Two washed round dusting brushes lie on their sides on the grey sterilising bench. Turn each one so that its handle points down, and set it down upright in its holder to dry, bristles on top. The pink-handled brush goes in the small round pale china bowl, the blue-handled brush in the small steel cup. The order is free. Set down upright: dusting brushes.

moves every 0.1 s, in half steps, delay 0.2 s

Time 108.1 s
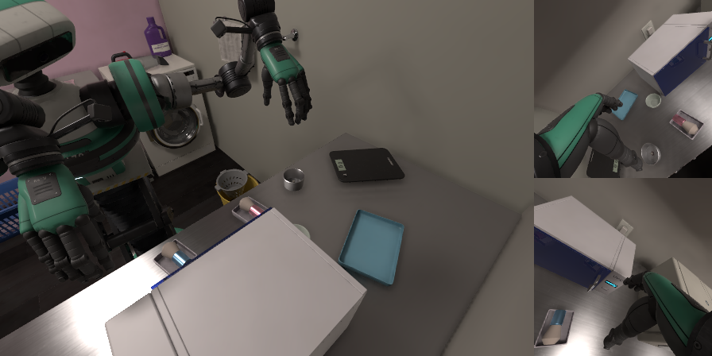C542 R427582306500600500552500415096t515488623i521606624m504606625r487607622l472604602e337550294 L506567383499600500448500585096t515512623i521394624m504394625r487393622l472396602e470576459

hold
R498494500e502506500 L499494502
R499480502e508512500 L499480502e502492493
R499462502e512510505 L499462502e504480491
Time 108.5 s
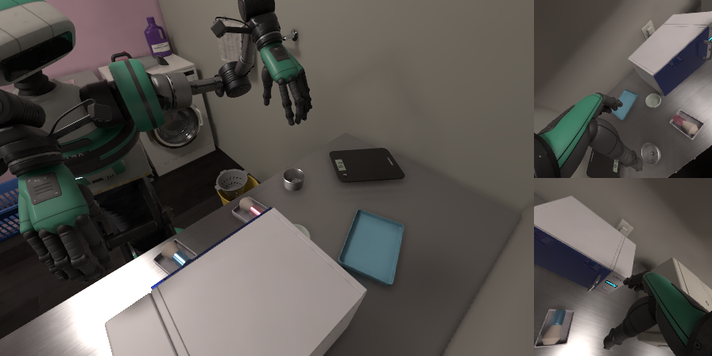C542 R427581306500600500552500415096t515488623i521606624m504606625r487607622l472604602e337551294 L506567383499600500448499585096t515512623i521394624m504394625r487393622l472396602e470576459

R499448502498500499500e511498510 L499446502498500499500e504462493
R499448502e511494512 L499448502e503458495
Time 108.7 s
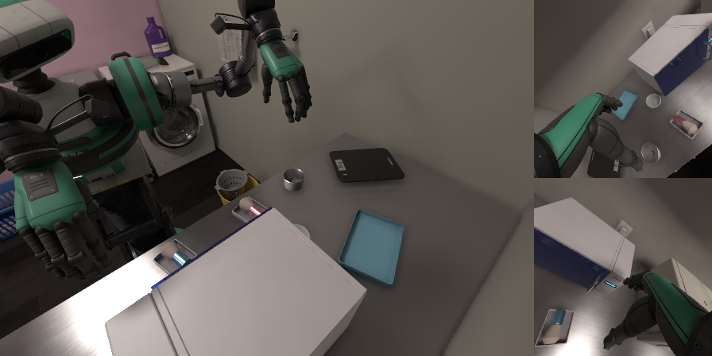C542 R427578306500600500552500415096t515488623i521606624m504606625r487607622l472604602e338552294 L506563383499600500448500585096t515512623i521394624m504394625r487393622l472396602e471574458

R499454502500500500500e509490512 L499454502e503460495
R500458500e507484513 L500456500e501458498
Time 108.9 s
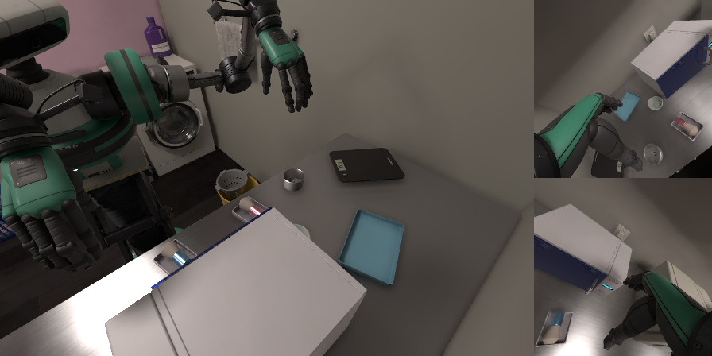C542 R427572307500600499552499415096t515488623i521606624m504606625r487607622l472604602e339551295 L506558383500600499448500585096t515512623i521394624m504394625r487393622l472396602e471569458

R501464498e505482511 L502462500e500460500
R500466498e505486511 L501464498e500464498
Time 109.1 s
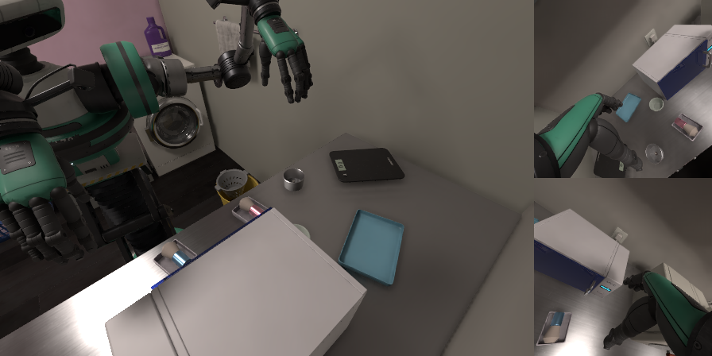C542 R427567307500600500552499415096t515488623i521606624m504606625r487607622l472604602e340549296 L506553383500600499448500585096t515512623i521394624m504394625r487393622l472396602e471565457

R500462500e507484513 L500462498e500462498
R500460500e510486514 L500460500e501460496
